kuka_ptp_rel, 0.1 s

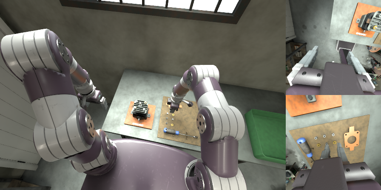R joints -13 54 25 82 -1 18 -76, 464 -95 902, 1 0 -100, 100 1 1, 26. L joints 31 1 37 116 0 26 -31, 298 332 1089, 0 0 -100, 0 -100 0, 94. Torso joints 857. Base. Camera 11 15 1720, 54 11 -84, 21 -98 0

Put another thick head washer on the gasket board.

R: PTP_REL {A1 -2.12, A2 -2.04, A3 -0.57, A4 0.95, A5 0.02, A6 1.67, A7 2.09}
